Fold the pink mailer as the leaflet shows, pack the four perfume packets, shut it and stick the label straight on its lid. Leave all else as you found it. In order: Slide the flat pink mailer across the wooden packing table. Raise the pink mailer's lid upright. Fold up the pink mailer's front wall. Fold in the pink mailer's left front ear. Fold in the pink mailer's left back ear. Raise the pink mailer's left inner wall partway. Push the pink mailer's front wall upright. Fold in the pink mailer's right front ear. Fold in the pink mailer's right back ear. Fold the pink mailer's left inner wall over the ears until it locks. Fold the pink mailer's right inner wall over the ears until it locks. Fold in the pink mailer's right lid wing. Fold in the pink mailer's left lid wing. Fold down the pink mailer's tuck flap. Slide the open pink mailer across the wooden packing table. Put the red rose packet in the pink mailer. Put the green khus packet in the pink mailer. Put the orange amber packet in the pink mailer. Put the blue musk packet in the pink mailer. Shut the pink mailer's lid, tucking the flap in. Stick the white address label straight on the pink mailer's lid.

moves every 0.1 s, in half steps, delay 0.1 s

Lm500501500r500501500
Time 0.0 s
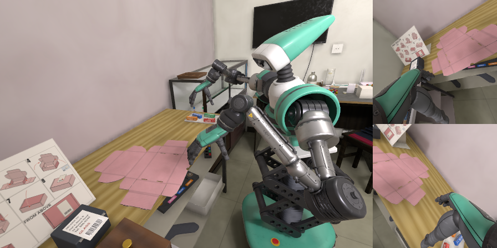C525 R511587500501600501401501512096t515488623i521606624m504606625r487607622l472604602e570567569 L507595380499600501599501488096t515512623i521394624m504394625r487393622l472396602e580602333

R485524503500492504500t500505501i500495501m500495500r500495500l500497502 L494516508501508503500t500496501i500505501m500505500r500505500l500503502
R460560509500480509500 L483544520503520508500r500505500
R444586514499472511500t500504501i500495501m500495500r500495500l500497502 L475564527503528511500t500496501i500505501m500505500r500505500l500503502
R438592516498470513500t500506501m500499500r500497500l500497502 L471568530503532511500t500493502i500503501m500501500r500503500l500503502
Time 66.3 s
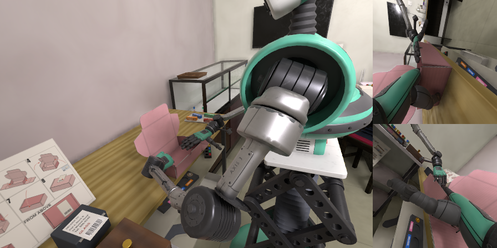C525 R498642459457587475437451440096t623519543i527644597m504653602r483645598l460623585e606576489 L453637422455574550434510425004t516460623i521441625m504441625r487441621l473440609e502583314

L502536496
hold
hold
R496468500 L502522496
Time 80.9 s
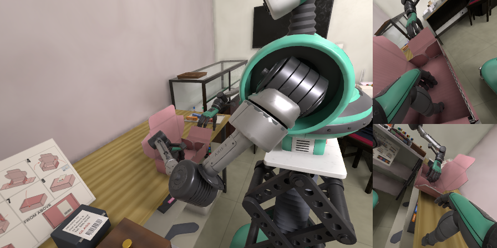C525 R518628499478596480429471436091t515494624i521600625m504600625r487600622l472600605e612551502 L472638432499600500460500408048t515484625i521421625m504423625r487422622l473420609e494581335

Li500501500
R496498498t500502500i500498500m500499500r500499500l500499501
R480482478495494506500t500508500i500492500m500493500r500494500l500494503
R458462451487488516500t500512500i500487500m500488500r500489500l500491504 Lm499497501
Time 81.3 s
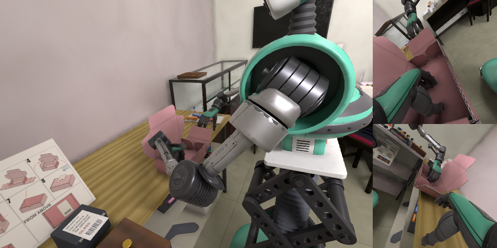C525 R518628498478595480429470436088t515495624i521598625m504599625r488600622l473599605e612552502 L472638432499600501460500408048t515485624i521422625m504423625r487422622l473420609e494581335

R447450437490484511500t500511500i500495500m500488500r500489500l500491503 Lt501503500
R447448437500482500500t500504500i500495500m500495500r500496500l500496501
R445454436505484494500t500502500i500497500r500497500l500498501
R445466432505486494500t500512500i500491500m500498500e453498505 Lm500497501
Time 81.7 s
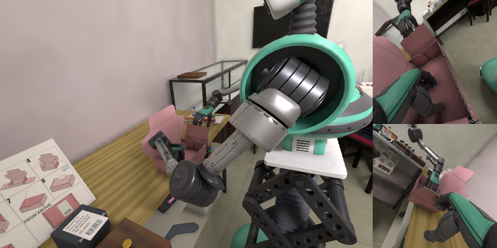C525 R508618485476593473439464429066t515506625i521588625m504587625r488589622l473589609e606553502 L472638432499600501460500408048t515485624i521422625m504423625r487422622l473420609e494581335

R446484430505486496500t501523498i500487499m500495499e447504502 Li500501500
R448500431504486497500t500498500i500501500m500500499e442514495 Lt501503501
R454522436504488497500m500502500e445522490
R460534446m500505500
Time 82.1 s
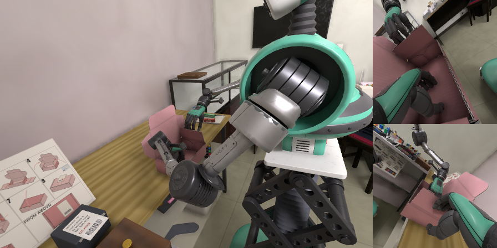C525 R497615470482595474446469422051t516516625i521581625m504583625r488587622l473589609e594555501 L472638432500600500460500408048t515484624i521421625m504422625r487422622l473420609e494581335

R473532464500496500500i500505500m500503501 Li500502500
R488516485i500506500m500501501
Ri500505500
Ri500502500 Lt501503500m500497501
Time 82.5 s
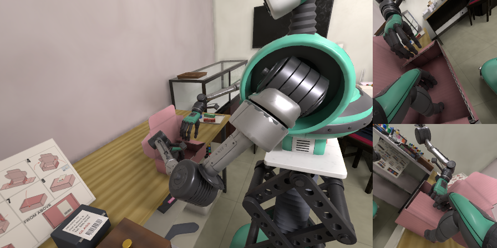C525 R493620464483595474448469420063t515508625i521586625m504586625r488587622l473589609e590558500 L472638432499600500460500408047t515484625i521421625m504422625r487422622l473420609e494581335

Rt500501500i500498500m500498500r500499500
R488520496501500498500t500504500i500495500m500495500r500495500l500497500 Li501503500
R477542493504500497500i500495500
R474552494510502498500t500504500i500495500m500495500r500495500l500497500
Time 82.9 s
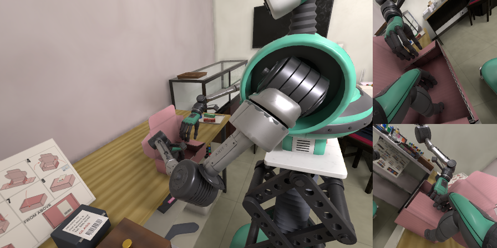C525 R491624463484595475448470420057t515510625i521583625m504582625r488583622l473586610e587560498 L472638432499600500461500408047t515484624i521422625m504422625r487422622l473420609e494581335

R480550499517504502500t500504500i500495500m500495500r500495500l500497500
R485538503522504505500t500504500i500495500m500495500r500495500l500496500 Li500503500
R486528506525502504500t500504500i500495500m500501500r500495500
R484522505525500504500t500504500i500501500r500495500l499497500
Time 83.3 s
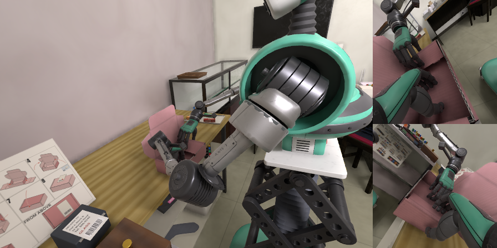C525 R488632464481598489447480418049t515515625i521578625m504579625r488577622l473581610e584561497 L472638432499600500461500408047t515484624i521422625m504422625r487422622l473420609e494581335

R484522505523500503500t500504500r500494500l499497500
R489518503523502503500t500504499i500497500m500498500r500498500l500495500e488484505 Lt501502501
R498512504522502505500t500506499i500493500m500496500r500499500 Lm499497502
R503508504520502506500t500506499i500493500
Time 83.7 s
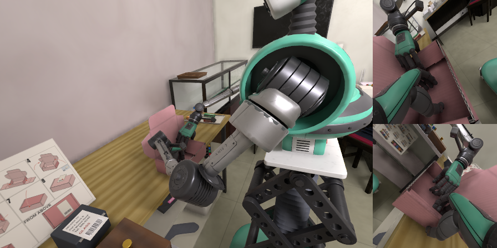C525 R486636465478597506447493416046t516518624i521578625m504579625r488573622l473576610e582559498 L472638432500600500461500408047t515484625i521423625m504422625r487422622l473420609e494581335

R503508504520500506500t500506499i500493499m500497499r500498499l500498500
R503508504517500506500t500506499i500493499m500497499l500497500 Li499500500
R502506505511500510500t500506499i500493499m500497500l500497500 Lt502503500i500498500m500497501
R503504508504500509500t500507499i499493499m500497500l500497500 Li500498500
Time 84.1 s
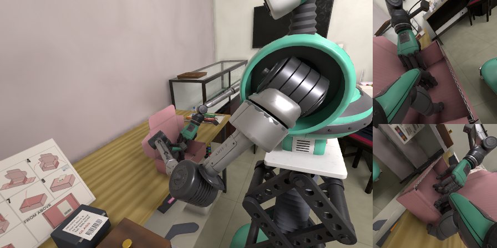C525 R486637466473595517446500416036t516523623i521574625m504575624r488571621l473573610e584557499 L472638432499600500460500408046t515484625i521424625m504422625r487422622l473420609e494581335

R503500508499498506500t500507499i499493499m500497500
R503498508495498504500t500507499i499492499m500497500l500498500
R503500508494498504500t500507499i500491499m500497500l500498500 Li500498500
R503500508492498503500t500508499i500491499m500497500l500497500
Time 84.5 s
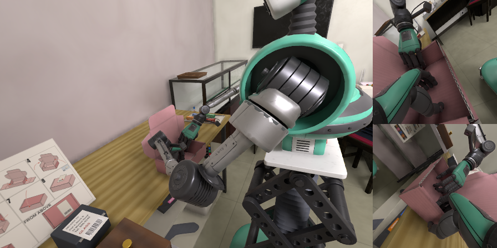C525 R487637467469594515447496415026t516529623i521569625m504571625r488571621l473571610e586558499 L472638432499600500460500408046t515484624i521423625m504422625r487422622l473420609e494581335

R503498508491498504500t500508498i500491498m500496499r500499500l500497500
R504496509494500504500t500509498i500489497m500496499l500497500
R503496511496500503500t500510498i500487497m500495499l500497500
R503496508i500486496m500495499r500499500
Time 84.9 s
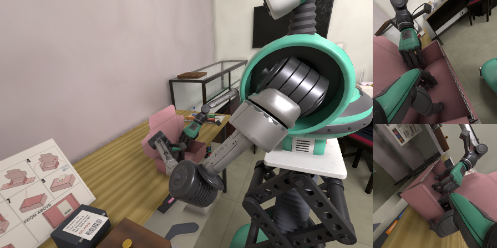C525 R488636468466593510448490415020t516533622i521569625m504568624r488570621l473567610e589559499 L472638432499600500460500408047t515484624i521422625m504422625r487422622l473420609e494581335

Rt500510497i499484496m500494499l500498500
Rt500511496i499482495m500493498r500499500l500498500 Lm500498501
Rt501513496i499482495m500493498r500498500 Lt502504500
Rt501514496m500493498 Lm500499501
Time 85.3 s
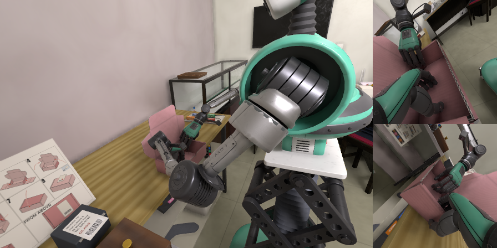C525 R488636468466593510449490415019t516534623i521568625m504567625r488569621l473564610e589559499 L472638432499600500460500408047t515483624i521422625m504421625r487422622l473420609e494581335

R501498507500502500500t501515495i499482495m500493498r500498500
Rt501516494i499481494r500498500 Lt501505501m500499502
R499496506500500500500t501516494m500492497r500498500
Rt501519493i499480493m500491497r500498500l499497500 Li499500501m500499502
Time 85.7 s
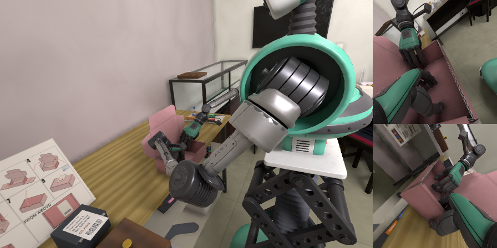C525 R488636469466593510448490415014t516536622i521565625m504565624r488566621l473564610e589559499 L472638432500600501460500408047t515484624i521422625m504422625r487422622l473420609e494581335

R498492504t501519493r500498500 Li500501500
Rt501519493i499482494m500493498r500498500 Li500501500
Rt501520492i499484494m500493498r500498500l500498500
Rt501520491i499485494r500497500l501496499 Lt501503500m499498501
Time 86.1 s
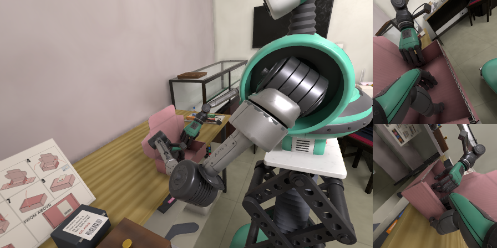C525 R488636469466593510448490415004t516539622i520558624m504559623r488563621l472561610e590559500 L472638432500600501460501408048t515485625i521422625m504423625r487422622l473420609e494581335

Rt501522490i500484494m500494498l501496499
Rt502524489i500483493m501493498r500497499l501496499 Lm499497501
Rt502525488i499483493r500497499
R498494499t502527487i498482492m501492497 Lt501502500
R498492499t502529486i500481492r500498500
R498490499t503530485i502480492m500491497
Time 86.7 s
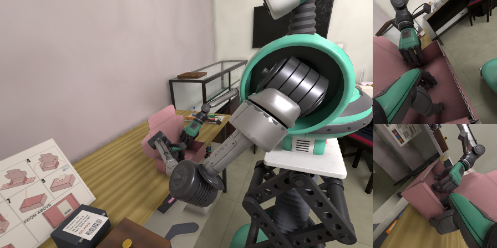C525 R488635469466594510448490415004t515538623i518557624m505558624r488560620l472560609e589558500 L472638432500600501460501408048t515485624i521422625m504423625r487422622l473420609e494581335

Rt503532484i499480491m500491496r500498500
Rt502534482i496480490m500490495r500498499l500497499 Li501501500
Rt503535481i499478490m500489495r500497499 Lt500501500m500497501
hold
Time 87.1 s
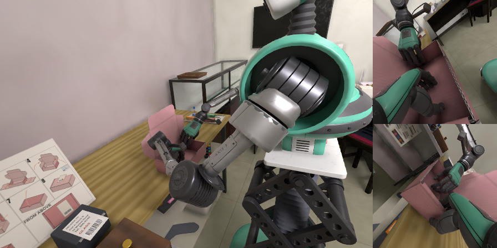C525 R488635469466594510448490415003t515538623i519556624m505557624r488559620l472560609e589558500 L472638432500600502460501408048t516486624i521422625m504423625r487422622l473420609e494581335

R500500500504498509500t503530486i500481492m500491496r500498500
R501508498514496521500t501526488i498484493m500492496r500499500l501498500 Lt499500500
R504512497519494528500t500524490i497486494m500493497e521502502
R505514498519492532500t499522491i497487494m501494497 Li500502500
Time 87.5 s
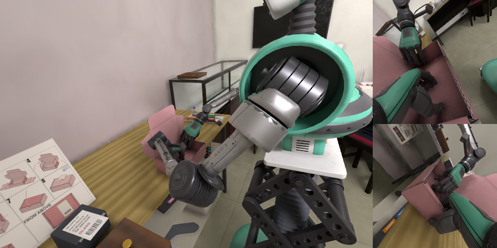C525 R488635469457589515451491413004t517538624i522556625m504557624r487559621l473559609e592559500 L472638432500600501461500408048t516485624i521422625m504422625r487422622l473420609e494581335

R504522497518490534500t499520492
R503530499517490533500t500519493i500488495l500499500
R503532499513494522500t501518493 Lt499500501
R502526501506498510500t502517494
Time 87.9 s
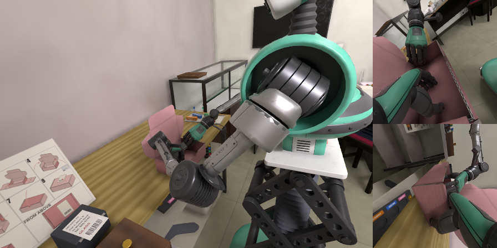C525 R488637469435573521459490409004t514537624i520556625m504557624r487558621l473558610e599565497 L472638432499600501461500408048t515485624i521422625m504422625r487422622l473420609e494581335

Rt503520492i500490496m500496498l500498499 Lt500500501m500498502
hold
Rt503518493m500496499 Lm501499501
R503520499t501509497i499495498m500498499l500499500 Li500499500
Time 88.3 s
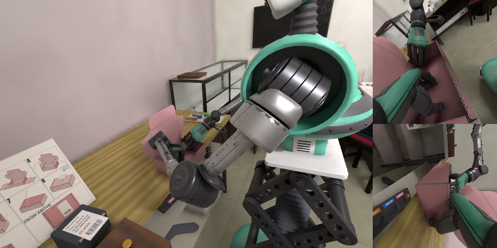C525 R488637469435572522459490409004t515538623i521557625m504557624r487558621l472558609e599565497 L472638431499600500461500408046t514484625i521424625m503421626r487422622l473420609e494581335

R503514499t500499500i500499500m500499500l500500501 Lt501501500m501499501
R500508500i500501500m500501500r500501500l500501500
R500500500t500498500i500501500m500501500r500502500l500502500 Lm500500501
R501498498t500498500i500502500m500502500r500503500l500503500 Lt500501500m500500501
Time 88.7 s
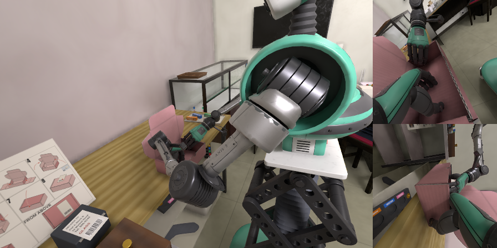C525 R488637469435573522459491409008t515536624i521558625m504558625r487559621l473559610e599564498 L472638432499600500461500408047t515484625i521423625m504421625r487422622l473420609e494582335

R501500498t500497500i500502499m500503499r500504500l500504500
Rt500491501i500509500m500509500r500510501l500511500
Rt500489501i500513500m500511501r500510501l500511500
Ri500509500
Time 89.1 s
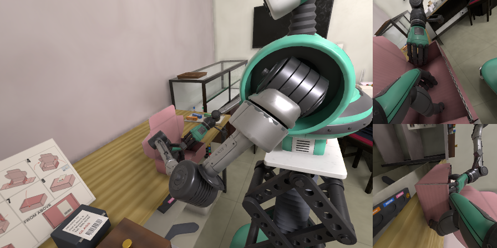C525 R488636469434572522460491409021t515529624i521565625m504565625r487567621l473568610e600564498 L472638432499600500461500408048t515485625i521423625m504422625r487422622l473420609e494581335

Ri500503500
Rm500501500 Li499499500
R499496497499502497500
R502484496496506491500
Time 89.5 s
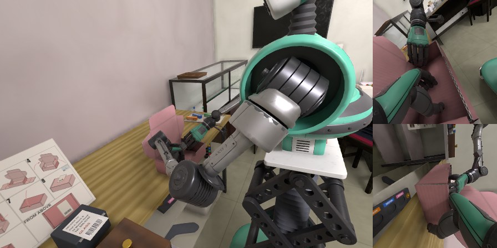C525 R488636469434572522460491409033t514523625i521571625m504571626r487571622l473573610e599563498 L472638432499600500461500408048t515485625i521423625m504422625r487422622l473420609e494581335

R503472495493510487500 Lt500500499m500500501
R504468493491512487500e488456519
R504468493491514487500
R505470496492514485500 Lt500499500
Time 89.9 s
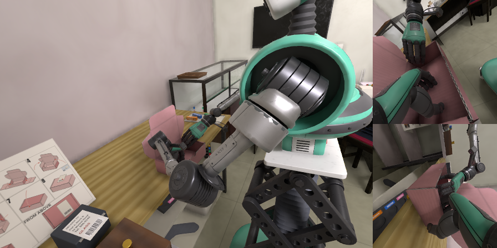C525 R490631468443579523452491413033t514523625i521571625m504571626r487571622l473573610e597555502 L472638432500600501460501408048t515485624i520422625m504422625r487422622l473420609e494582335

R506462496488520480500 Lt500498500i501499500
R511440497481530470500 L499516493t500498501i501499501
R515434501473540466500 L499510493
R516448513465546471500 L501502494
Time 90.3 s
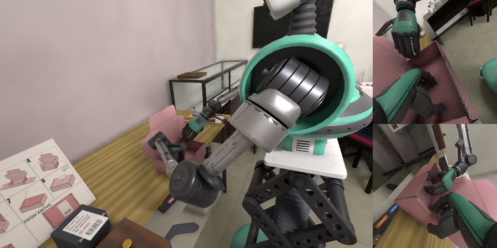C525 R493621467462589523436492424033t514523625i521571625m504571626r487571622l473573610e600553502 L472638432500600501461501408048t515485624i521422626m504422625r487422622l473420609e494582335

R517468524461548480500 L500498496
R519480532460548486500 L500496496i500501500
R521484533462548487500 L501496498t500501500i500501499
R520486535462550487500
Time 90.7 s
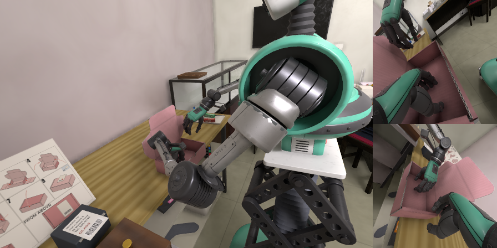C525 R497614472481598506412486454033t514523625i521571625m504571626r487571622l473573610e606550503 L472638431500600500461500408047t515483625i521422626m504422626r487422622l473420609e494581334

R520488535461550489500 L500498500m500500499
R522490536461550489500
R522488536461548489500 L500496500500498500500
R518488536462548492500 L502492501500494500500
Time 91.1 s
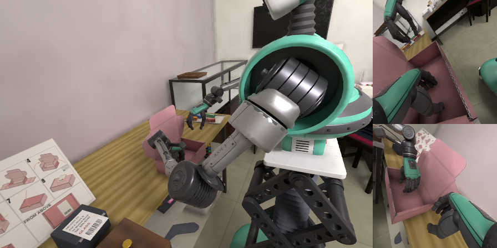C525 R502612478488598483401487494033t514523625i521571625m504571626r487571622l473573610e613547503 L472637431500600499461499408047t515484625i521422625m504422625r487422622l473420609e494581334

R511492535462550494500 L504488502501488498500
R506494532463550497500 L508488502502478496500
R497496528463550501500 L512490504500464496500
R486500522466550510500 L515492506501452494500
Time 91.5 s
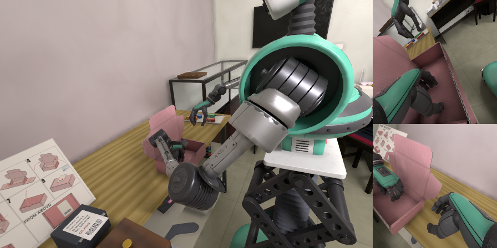C525 R504609485481591462406494533033t514523625i521571625m504571626r487571622l473573610e617545503 L474635431502600500473500404047t515484625i521422625m504422625r487422622l473420609e495582331

R474502520468550515500 L514496507501452494500
R465506516470550519500 L511498505502464496500
R462508512472548519500e492542489 L509500505502472496500
R463508510475544519500e492550485 L510502503500470496500
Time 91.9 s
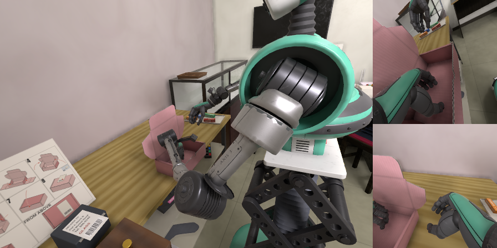C525 R497610488456577454424496565033t514523625i521571625m504571626r487571622l473573610e617551501 L476634433505600502503502400047t515484625i521422625m504422625r487422622l473420609e499585327

R466504505481538515500e491556482 L513504505500460496500
R470504493485530512500 L517512506501448494500
R467502476488522510500 L515522506501452494500
R465500455 L509530505502474496500
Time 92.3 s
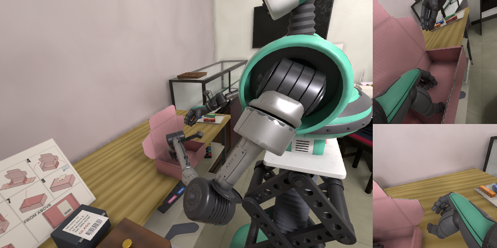C525 R489611488438566457443500582033t514523625i521571625m504571626r487571622l473573610e614562497 L479636434509600505534502406047t515484625i521422625m504422625r487422622l473420609e506590327

R468500452 L504528502500492500500
R482500473
Lt500499500
Lt500499500
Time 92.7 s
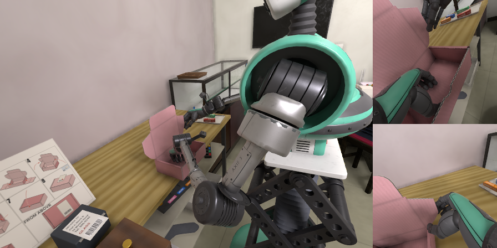C525 R484610481436564458446500584033t514523625i521571625m504571626r487571622l473573610e611568495 L480638435508599506541502409048t515485624i521422625m504423625r487422622l473420609e507591328

hold
Lt501498500
Lm500499501
R497504501
R499506502 Lt501497500
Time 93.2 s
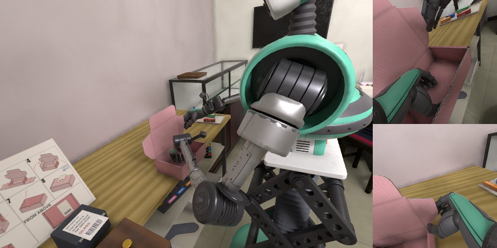C525 R484611481436564458445500584033t514523625i521571625m504571626r487571622l473573610e611568495 L480638435508600506541502409048t515485624i521422625m504423624r487422622l473420609e507591328

Lm499499502
Lt501497501
Lm499498502
L500520496t501496501
R508502493500502500500 Lt501496500
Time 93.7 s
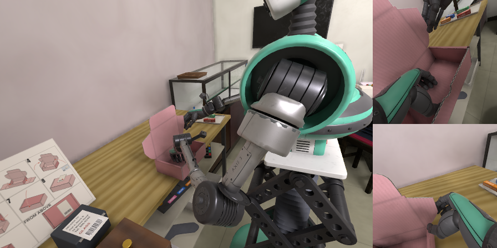C525 R484611481436564458445500584033t514523625i521571625m504571626r487571622l473573610e611568495 L480638435508599506541502409048t514485625i521422625m504423625r487422622l473420609e507591327

R526502475499504502500
R537502458499506502500e532502490
R534500448498504504500
R518500439495504504500 Lt502495499m500497501
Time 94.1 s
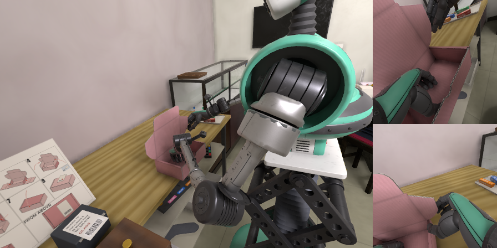C525 R491611474433563461449499586035t514523625i521573625m504574626r487571622l473573610e617568493 L480638435508600506541502409048t514486625i521422625m504423625r487422622l473420609e507591327

R500500435495504504500m500496499
R480502438495508509500i500496500
R464504443493512514500m500499500 Lm500496502
R451506455491514518500i500495500m500501500e466566444 Lt502495500
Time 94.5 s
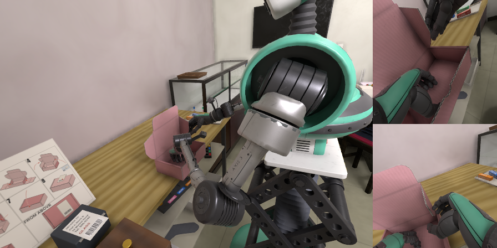C525 R489611462427557463455499589034t514523625i521574626m504570625r487571622l473573610e615579484 L480638435508600506541502409048t515485624i521422625m504423625r487422622l473420609e507591327

R441504470491514518500i501494499e458558445 Lt502494500
R437502490493512514500e453546456
R438502511495506509500
R451502517498502504500
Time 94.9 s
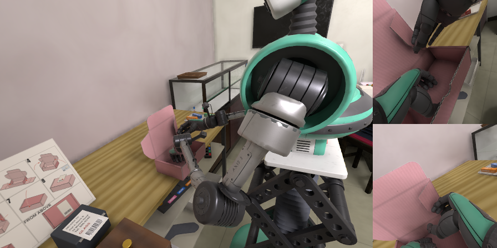C525 R477611459418547467462500592031t514523625i521567625m504571625r487571622l473573610e606589475 L480638435508600506541503409047t515484624i521422625m504422625r487422622l473420609e507591327

R473500513i500502501
Ri500503501 Lm500499502
Ri500504501 Lt500497500
R513502497501498498500 Lt500498500m500500502
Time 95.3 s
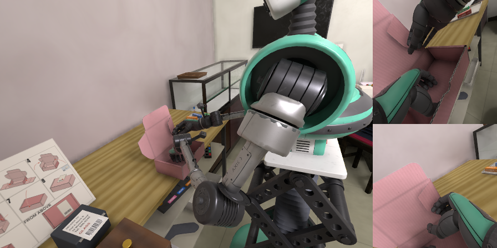C525 R474611460418547467462500593031t514523625i521568625m504570625r487571622l473573610e604589475 L480638435507599507541503409046t516482624i521422625m504420625r487422622l473420609e507591327

R539502491503496495500i500504500
R557500493503492490500i500504500 Lt499499500m500501501
R563498505505488487500i499504500e546452546
R557498525508486484500
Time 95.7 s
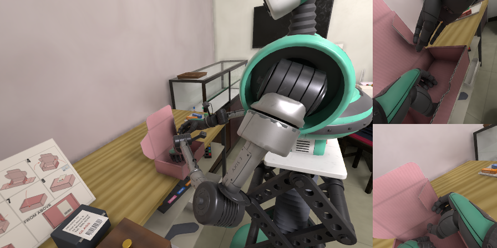C525 R484611460423553464457500590033t514523625i521572625m504571625r487571622l473573610e612584480 L480638435507599507541504409046t516483624i521422625m503421626r487422622l473420609e507591327

R549498545509484482500 Lm501501501
R535498545506486485500i500499500 Lt499500500
R516498526 Lm501502501
R501500507501498498500i501498500 Lt498500501
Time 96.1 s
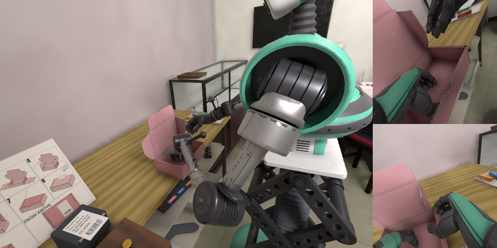C525 R493611467432561460450500586033t514523625i520572625m504571625r487571622l473573610e618572490 L480638435507599507541503409046t516483624i521422625m504421625r487422622l473420609e507591327

R497502501
Ri500499500 Lm501502501
Lt498501500
hold
R503500499t501496500i500504500m500504500r500504500l500505500 L501506489497500496500t499495500i500504500m500506500r500505500l500505500
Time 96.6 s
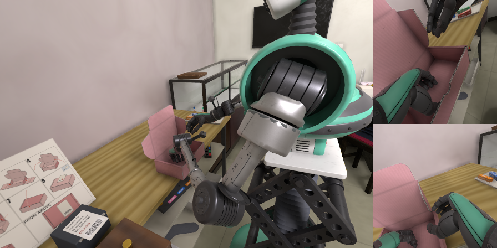C525 R492611467432561460450500586033t514523625i521571625m504571625r487571622l473573610e618572490 L480638435508599507541503409046t516483625i521422625m504422626r487422622l473420609e507591327

R514500494501498498500 L498468477498498495500
R523500489501496498500t500496500 L494426468498494495500i500504500m500506499r500505500l500505500e478480468
R531500484500494500500 L492400467500492496500t500498499i500501500m500502499
R530500477505488496500 L489406461501492494500t501490498i500505500m500503499
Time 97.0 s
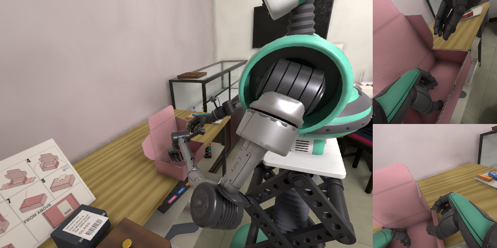C525 R496611465433562459448500585041t515519625i521575625m504575625r487575622l473578610e621569490 L479628430510599506544501410036t515478625i521427625m504428625r487427622l473426609e504588322

R517500462516478486500 L478430451502492492500t500500499i500502500m500501500
R500502453525470477500 L464452439504490488500t500494499i500502500m500502500
R484504456526470475500 L451470425505488487500t499504501m500500501
R477502461523472476500 L444476417507486486500
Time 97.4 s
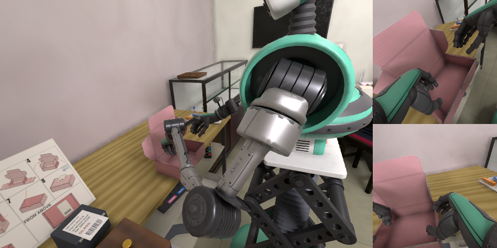C525 R499612457448574458434497575041t515518625i521575625m504575625r487575622l473578610e616567493 L474614419516598510551501414028t515473623i521429625m504430625r487428622l473426609e502582311

R476502463523474478500 L441480414507486486500m500499500
R474504462525472477500 L445480418509486487500t500502500i500499500
R471508460528468476500e421510500 L451484432509484487500
R467512463530462477500e420506499 L456490455511480488500
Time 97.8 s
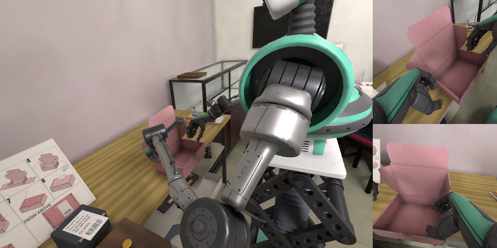C525 R495614450470588464420497560041t515518625i521575625m504575625r487575622l473578610e602570494 L462610401524595519560501420033t515477624i521429625m504429625r487428622l473426609e504574297

R468522470530454481500 L457496478515472488500
R472530476525452486500 L461500498522462487500
R477528488519458494500 L461502514528454485500
R485526494514466498500 L462506521528450485500
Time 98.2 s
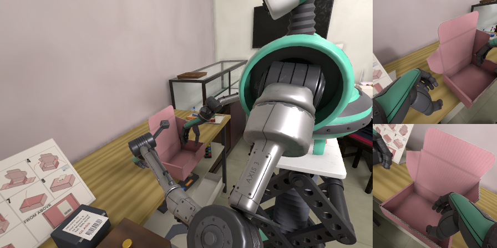C525 R489619444491597477405499530041t515518625i521575625m504575625r487575622l473578610e589570493 L453608398526589538577504437034t515477624i521429625m504429625r487428622l473426609e509577295

R490524497512472499500 L464506527528448485500
R489520499509472500500 L463506528530448486500
R487524498510472498500 L463506528530448486500
R487532498510472498500 L470506532527452487500
